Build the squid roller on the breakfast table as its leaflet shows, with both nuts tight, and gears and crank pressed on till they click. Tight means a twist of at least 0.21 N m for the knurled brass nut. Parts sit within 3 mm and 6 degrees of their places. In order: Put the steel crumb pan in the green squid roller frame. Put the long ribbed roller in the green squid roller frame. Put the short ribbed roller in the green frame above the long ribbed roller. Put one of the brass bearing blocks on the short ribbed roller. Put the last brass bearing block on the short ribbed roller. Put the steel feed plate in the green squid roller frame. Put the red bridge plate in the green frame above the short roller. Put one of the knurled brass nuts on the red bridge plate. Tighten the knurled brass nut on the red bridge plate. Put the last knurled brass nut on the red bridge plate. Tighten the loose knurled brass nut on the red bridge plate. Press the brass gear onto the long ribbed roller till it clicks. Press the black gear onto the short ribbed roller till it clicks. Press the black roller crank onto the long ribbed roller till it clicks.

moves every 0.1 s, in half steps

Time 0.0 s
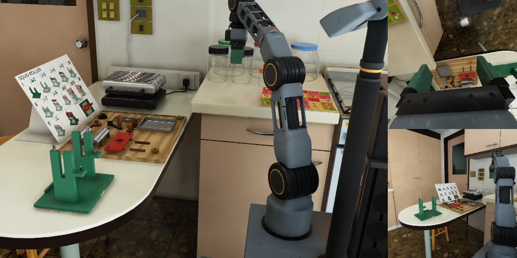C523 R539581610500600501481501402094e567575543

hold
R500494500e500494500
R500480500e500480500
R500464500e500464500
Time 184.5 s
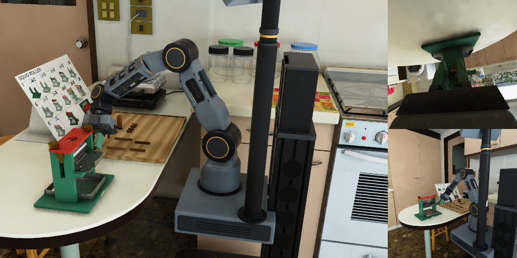C523 R417649564492571430599495484021e490570576

R499500492
R499500492
R498500489
R498498489
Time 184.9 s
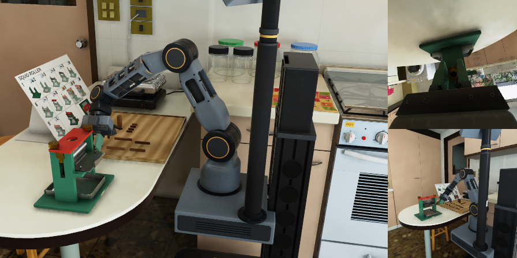C523 R417649562492570429599495484021e490570575

R498498489
R498500489
R497500488
R497498488
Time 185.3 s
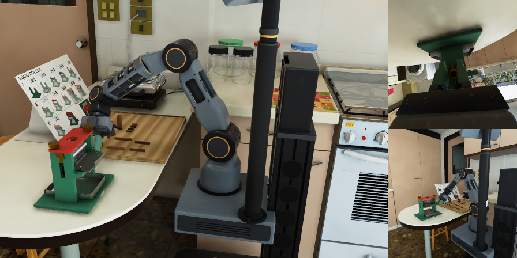C523 R416649559492570429599495484021e490570574

R498498489
R500500490
R497500490
R497500490
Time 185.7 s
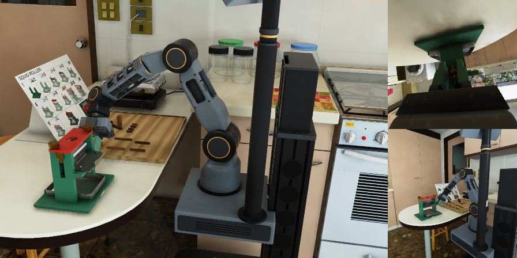C523 R416649557492570429599495484021e490570573

R497500488
R498498489
R498498489
R498500489
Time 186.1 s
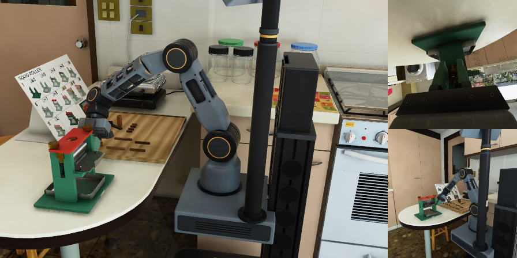C523 R416649555492571429599495484021e490570572

R498500489
R497500490
R499500492
hold
hold
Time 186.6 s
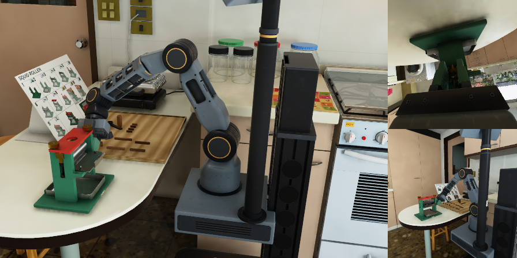C523 R415649553492570429599495484021e490570572

R501500498
R502500501
R500500503
R501500506
hold
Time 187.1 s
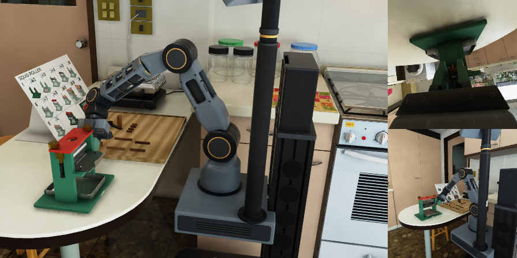C523 R415649553492570429599495484021e490570572

hold
R502500501
R500500500500498500515
hold
R500500500
hold
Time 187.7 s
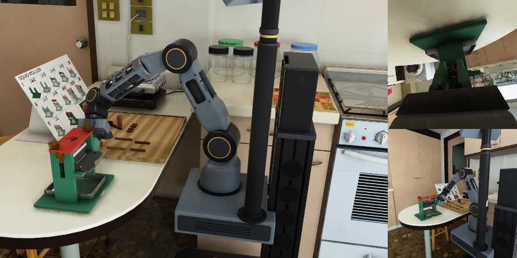C523 R415649553493570429599495485025e490570572

hold
hold
hold
hold
R504492518
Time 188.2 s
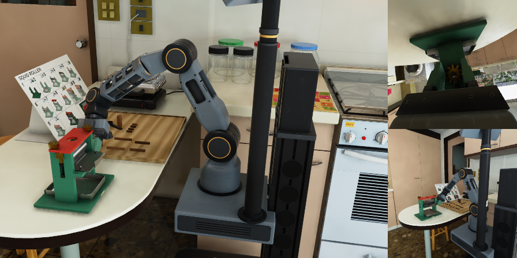C523 R415649554493570429599495485036e490570572

R508486539
R507482560504500501500
R505486574510498500505
R497496590523494502500
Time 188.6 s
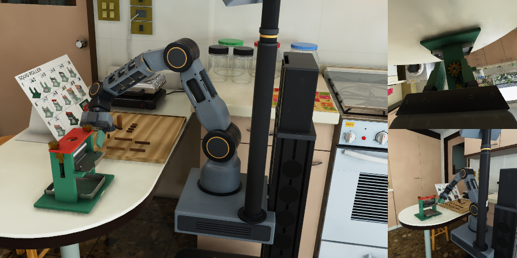C523 R416645565493573432599496486036e491570575

R491506606535490504500
R486510612541488506500
R485512614542486504505
R485512614542488504505
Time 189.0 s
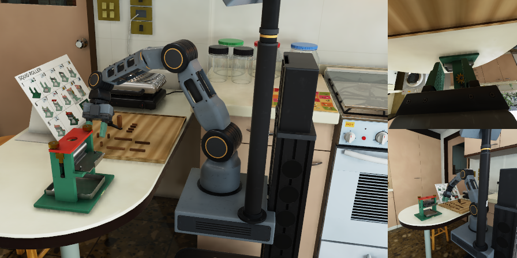C523 R414647587495588452600503494041e489572580

R485510614544488505497
R483508615542488507500
R483510615544488505500
R483510615544488505500
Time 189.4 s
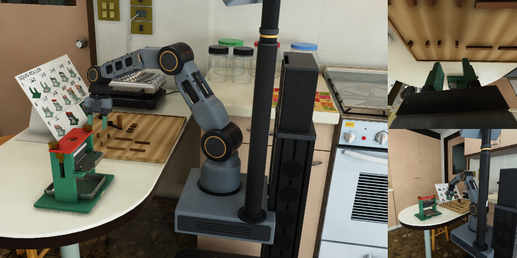C523 R410649611494598480600507503041e485575584

R485508616544486505500
R483506615542486507500
R482506617544488505500
R483506615544488505500
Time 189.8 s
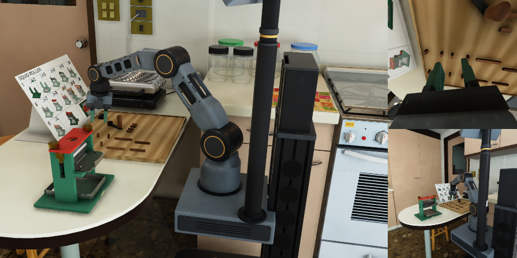C523 R406650635490599509598509515038e482579589

R483506615544488505500
R482504617542488507500
R482504614542488507500
R482504614542486507500
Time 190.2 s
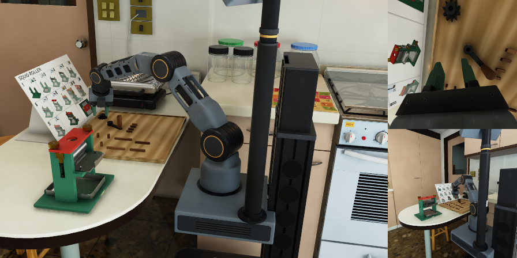C523 R403651659484592536596507526038e479585595

R481504611544486505500
R483502610541488506500
R483502600538490506500
R487500580531492506500
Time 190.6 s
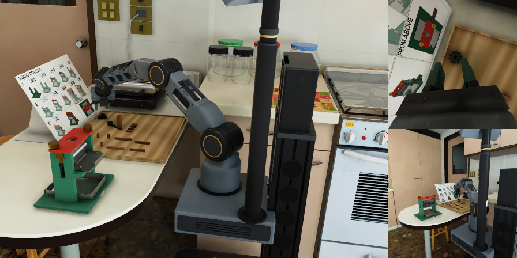C523 R399651682476578558594502535038e476593602

R489500554522492504500
R494500528513496502500
hold
R497500500
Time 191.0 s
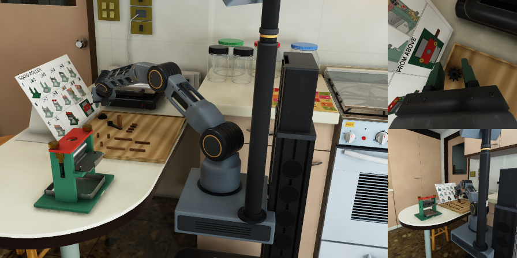C523 R397651689473571565593500538038e475596605

hold
hold
R498514496500498500500
R498528493
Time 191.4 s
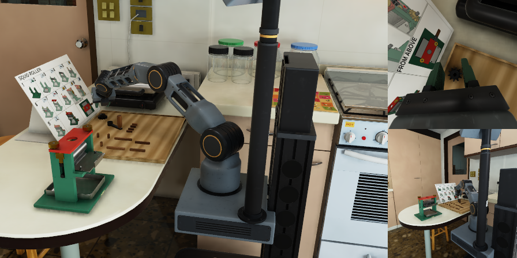C523 R397652689473571565592500538038e475596605

R499536494
R500532497
R501530498501500498500
R500526500
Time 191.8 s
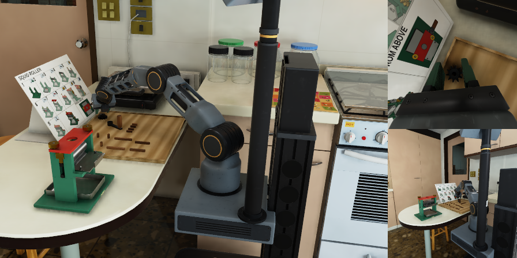C523 R397659688473571565592500539038e474598605

R500516500
hold
hold
R500498500500500500462
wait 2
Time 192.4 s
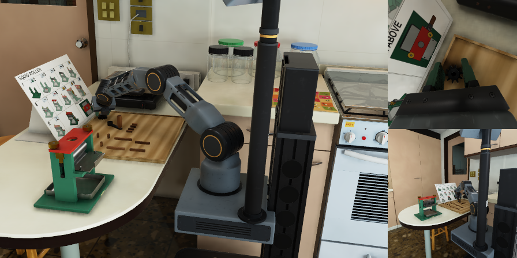C523 R397661688473570566592499539038e473599605

hold
hold
hold
hold
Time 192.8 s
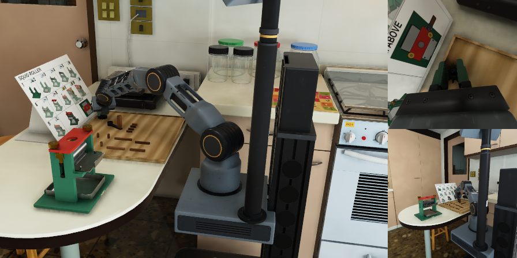C523 R397661688473570566592499539021e473599605

hold
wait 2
R500480500
R501458496497500500500
R502438477492502501500
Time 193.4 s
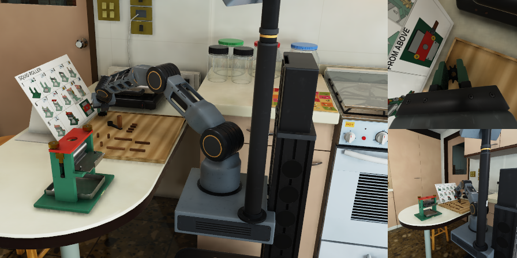C523 R397655687473571565592500538021e474597605

R508436453481504498500
R513454422471508496500
R519478399461512496500
R520494387455512496500
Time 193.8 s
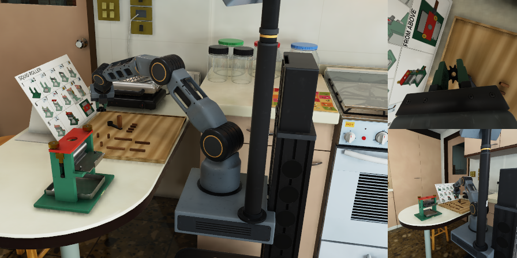C523 R400647671478584549595506532021e478588599

R521494383452512494500
R520492380452512494500
R520492380452512494500
R521492383454514495500
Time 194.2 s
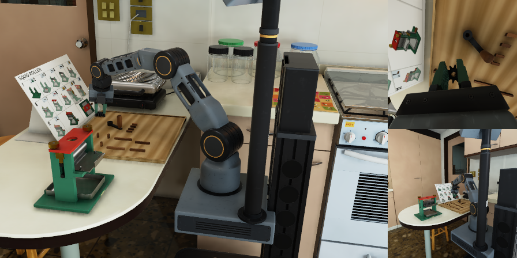C523 R405646646485597520597511521021e482580592

R519492382454514495500
R519490382454512495500
R519490384452512494500
R521488383452512494500
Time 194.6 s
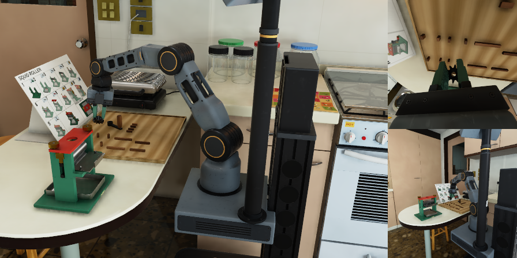C523 R409644622489599490599512508021e486575587

R519488382454512495500
R519486382454512495500
R519486384452514494500
R518486383452514494500
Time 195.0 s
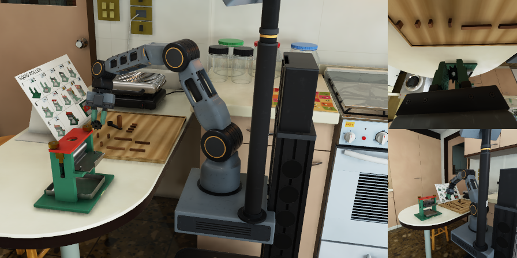C523 R414641598490591459600509495021e490571582

R518486383454512495500
R518486386456512495500
R516486389459512494500
R507494398468508496500
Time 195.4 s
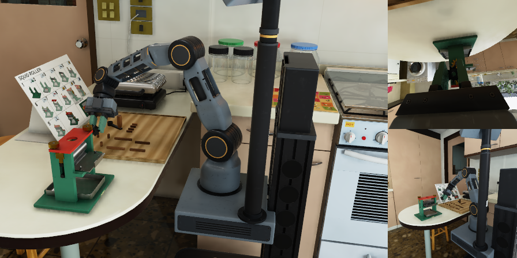C523 R417638574489576435599502486021e495568577

R501502413480504497500
R496508429488502499500
R494508448
R496506472
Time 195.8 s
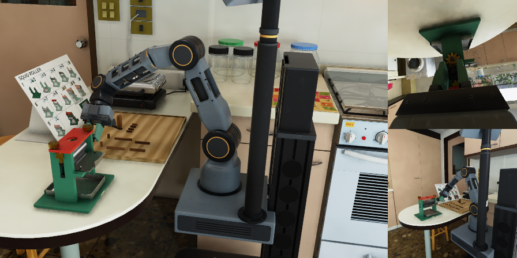C523 R417639561489571430599501485021e495567573

hold
hold
hold
R500502500
R498502496
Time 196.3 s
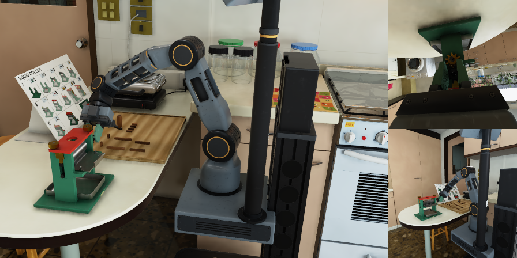C523 R417640560489571430599500485021e495567573

R497500490500500503500
R497500488
R497500490
R497500490
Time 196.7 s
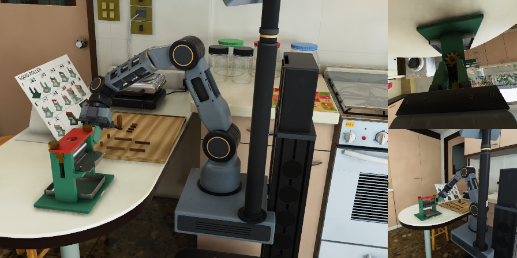C523 R416640558488571431599502485021e495567572

R499498492
R498500489
R498500489
R498500489
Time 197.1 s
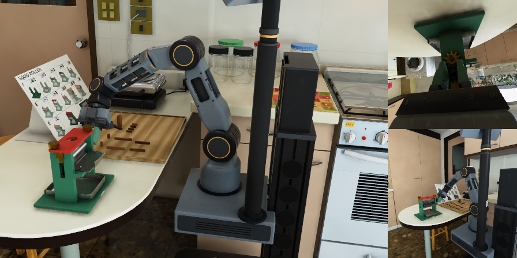C523 R416640556488571431599502485021e495567571

R497500490
R497500490
R497500490
R498500489
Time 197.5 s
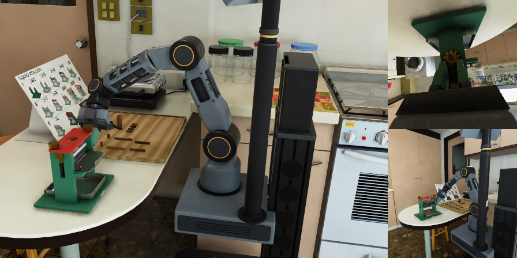C523 R415640554488571431599502485021e495567571

R499500492
R499500494
R499500494
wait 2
R500500497
R500500500
R500500503
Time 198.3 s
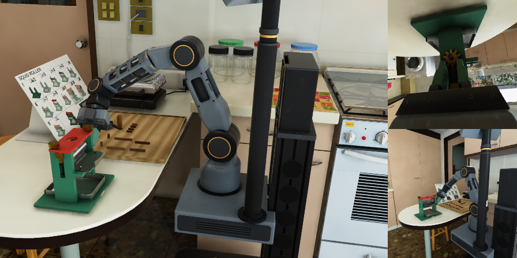C523 R415640553488571431599502484021e495567570

R501500506
R501500506
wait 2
R500500500
R500500497500500500515
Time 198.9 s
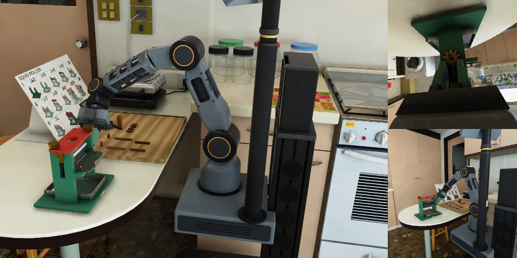C523 R415640554488571430599502485021e495567571

hold
hold
hold
hold
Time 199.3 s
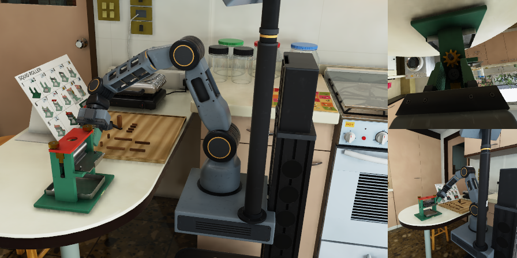C523 R415640553488571430599502485036e495567571

hold
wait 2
R503494520
R506486542500502500503
R504484561500508497500
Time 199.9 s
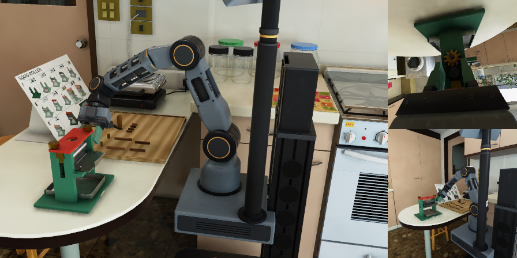C523 R416639556488571430599502484036e496567572

R497488570499516492500
R483498580500532483500
R471508581500544477500
R466512582501550476500
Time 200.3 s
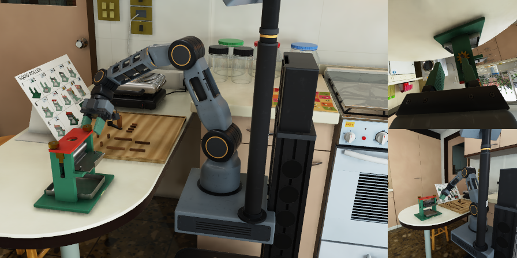C523 R413637573481572434593491464039e494568576

R465514584501552476500
R466514585499554474500
R467514583498552476500
R467514583500552477500
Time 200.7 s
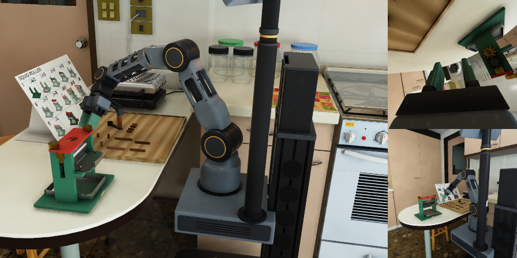C523 R405640591471576442570476433039e490572582

R467514583501552476500
R470514583499552474500
R473514582499552474500
R479514577501552476500
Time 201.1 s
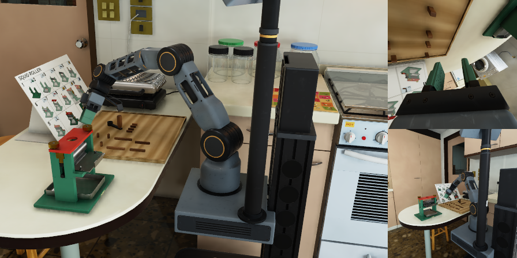C523 R399643608466582454535466413039e485577589

R483514575501554476500
R490512573501554476500
R497512570499552474500
R504514568499552474500
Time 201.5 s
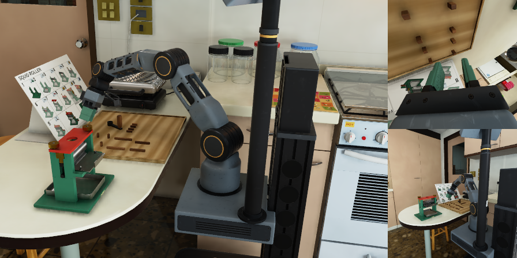C523 R396646623467588468494464407039e481582594

R508514566499552474500
R513514562501552476500
R517514560501552476500
R522512557501552476500
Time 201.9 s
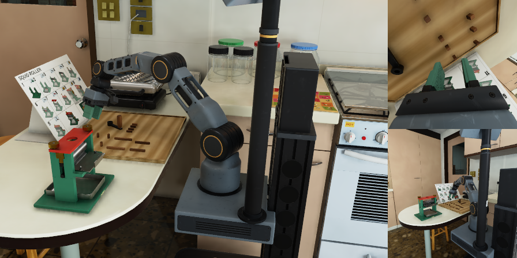C523 R399649637473594479454468417039e479586598

R525512556498552476500
R528514556499552474500
R528514556499552474500
R529512554499552474500
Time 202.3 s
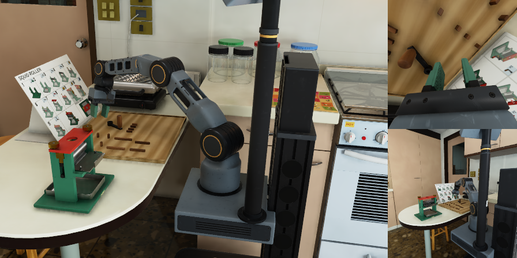C523 R403651647483597486425478438039e477592603

R529512552499550474500
R527512550501550476500
R525512546501546478500
R520508537500536483500
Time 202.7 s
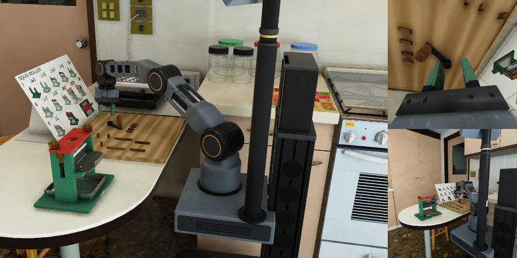C523 R410654659497599490404495473039e475600609

R514508528500526487500
R508504513499514494500
R502502504
R500498500500500500500
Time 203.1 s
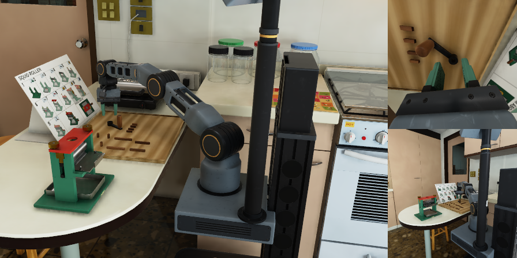C523 R411655663501599490401500486039e474605611

hold
hold
R498516499500498500500
R497530498
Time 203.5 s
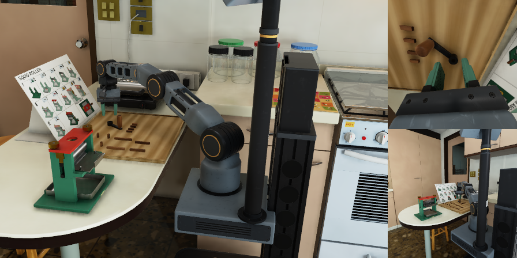C523 R411656663501599490401500485039e474606611

R498536496
R500534497
R500532500
R500528500
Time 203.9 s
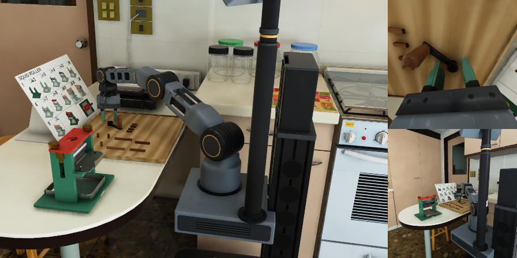C523 R411663663502599490401500485039e473606611

R500516500
hold
hold
R500498500500498500461
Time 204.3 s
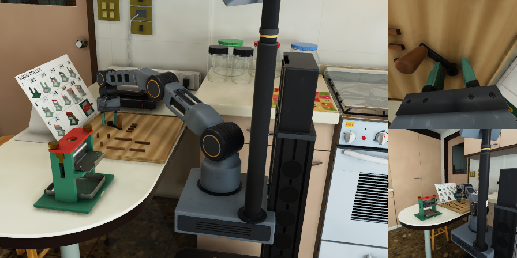C523 R411665663502599490401500485039e473607611

hold
R500500500500500500500
hold
hold
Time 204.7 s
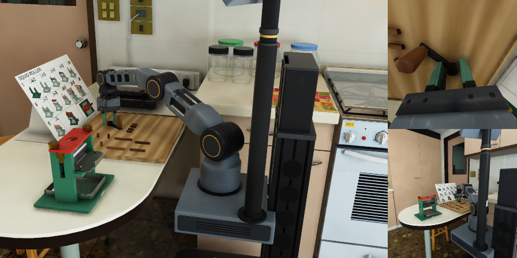C523 R411665663502599490401500484026e473607611

hold
hold
hold
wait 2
R500476500
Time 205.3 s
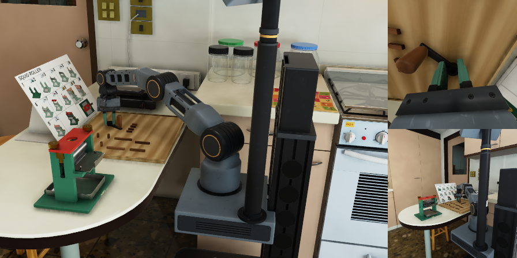C523 R411665663502599490401500484023e473607612

R500452497499498502500
R500430483497492510500
R500430463493482520500
R499436442489472532500
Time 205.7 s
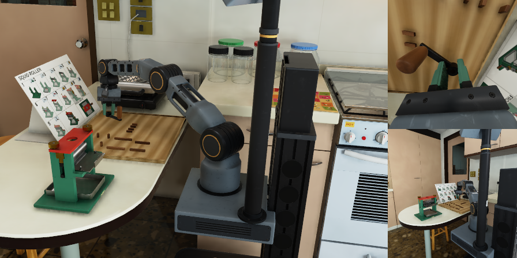C523 R411651658493599486404490476023e476599609

R500456427487464538500
R500470420486460542500
R501474418485460544500
R500480420483460542500
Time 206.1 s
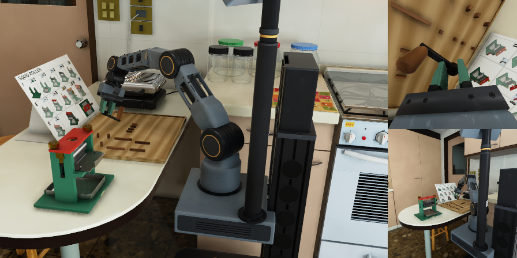C523 R411645641470591471422459453023e486582600

R501484418483460542500
R501490418483460542500
R501494418485460544500
R502498421486462542500
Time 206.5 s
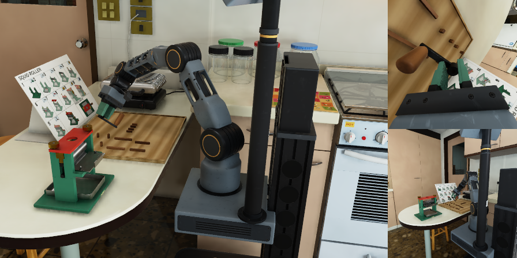C523 R412643626457577454449437442023e492576595

R503498420485460544500
R506498419483460542500
R506498419483460542500
R506498419486460542500
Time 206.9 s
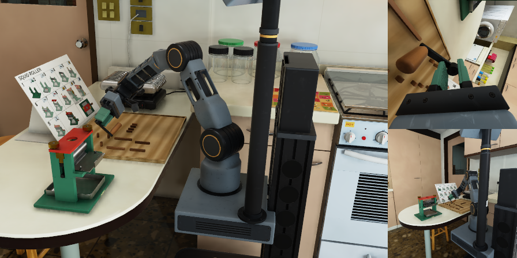C523 R413643607453554430493419442023e493574593

R506500419486460542500
R507500420483460542500
R509500419483458542500
R510498420486460542500
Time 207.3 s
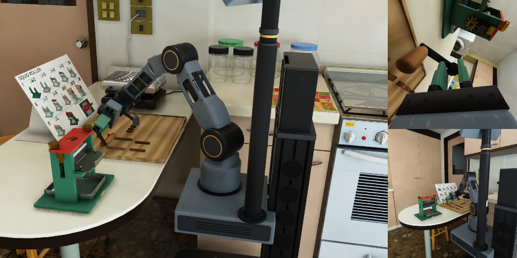C523 R415643590463532413534417455023e489576592

R512498421486460542500
R511498423485460544500
R509502424484462541500
R507508420486468535500
